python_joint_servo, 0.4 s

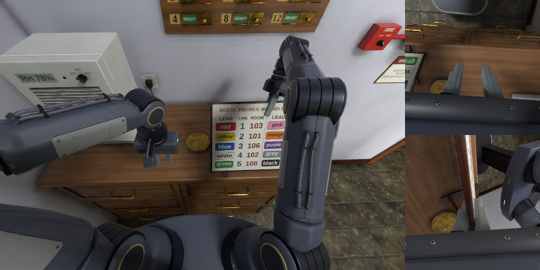R joints -14 48 -41 51 17 115 -102, 501 -247 330, -46 24 -85, -88 -3 47, 6. L joints -16 3 15 118 -19 70 40, 307 124 309, 0 0 -100, 0 100 0, 29. Torso joints 587. Base. Head 0 52. Camera 48 0 773, 61 0 -79, 0 -100 0
right.servo_j([-0.251, 0.832, -0.710, 0.885, 0.294, 2.003, -1.780])
right.gripper.move(0.006)
left.servo_j([-0.278, 0.058, 0.270, 2.062, -0.333, 1.229, 0.693])
left.gripper.move(0.029)
torso.move(0.587)
base.move(0.000, 0.000, 0.000)
head.move(0.001, 0.909)

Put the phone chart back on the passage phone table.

right.servo_j([-0.302, 0.737, -0.721, 0.946, 0.264, 1.994, -1.768])
right.gripper.move(0.000)
left.servo_j([-0.279, 0.057, 0.271, 2.063, -0.333, 1.229, 0.694])
